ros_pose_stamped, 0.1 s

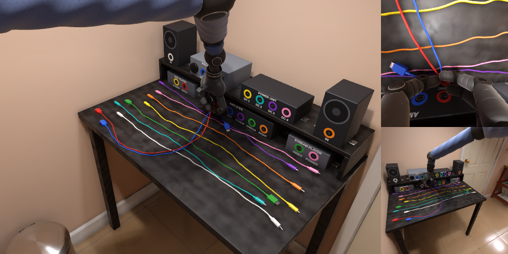R 684 -879 39, 17 -4 -98, 83 55 13, 3, tips 0 -20 163, 15 -2 158, -15 13 159. Base. Camera -411 -650 775, 80 -10 -60, -12 -99 1
pose: {position: {x: 0.6839, y: -0.8791, z: 0.0387}, orientation: {x: 0.475, y: 0.876, z: 0.025, w: 0.086}}
gripper: {position: 0.0031}
thumb: {thumb_x: 0.0000, thumb_y: -0.0197, thumb_z: 0.1629}
index: {index_x: 0.0152, index_y: -0.0016, index_z: 0.1579}
middle: {middle_x: -0.0152, middle_y: 0.0135, middle_z: 0.1587}
base: {forward: 0.0000, left: 0.0000, turn_left: 0.000}

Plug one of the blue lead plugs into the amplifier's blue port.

pose: {position: {x: 0.6688, y: -0.8668, z: 0.0433}, orientation: {x: 0.486, y: 0.869, z: 0.024, w: 0.086}}
gripper: {position: 0.0000}
thumb: {thumb_x: 0.0000, thumb_y: 0.0020, thumb_z: 0.1476}
index: {index_x: 0.0152, index_y: -0.0103, index_z: 0.1520}
middle: {middle_x: -0.0152, middle_y: -0.0015, middle_z: 0.1525}
